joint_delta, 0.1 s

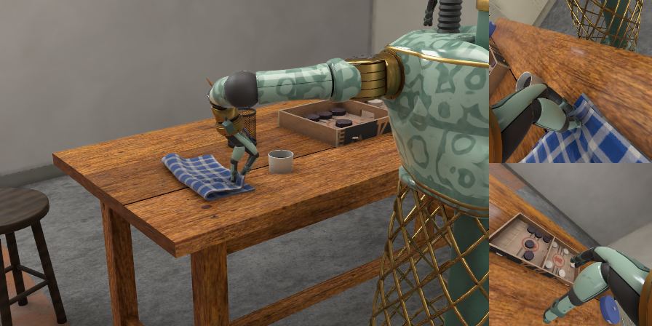R joints 154 64 67 109 98 93 -130, 369 -260 325, 0 0 -100, 98 -17 0, 81, tips 13 -10 103, 18 89 104, 3 90 105. L joints 84 74 79 91 -75 -69 -78, 345 329 25, 0 34 -94, 0 94 34, 0, tips 12 -31 105, 18 -41 105, 2 -39 105. Torso joints 580. Camera -924 923 580, 84 -41 -35, -44 -90 -2

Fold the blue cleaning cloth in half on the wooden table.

L502501499509497501509500t502493497i499497499m501493499
